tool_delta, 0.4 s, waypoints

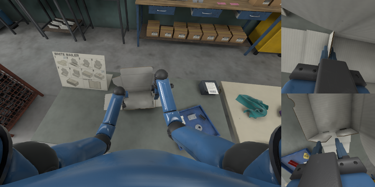R 112 732 443, -4 100 0, -10 0 100, 46. L -145 819 480, -3 92 38, 100 0 9, 7. Base. Head 0 58. Camera 841, 0 85 53, 100 0 0

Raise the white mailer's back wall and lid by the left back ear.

R498517517500499499500 L498500504500499500493 B500500500
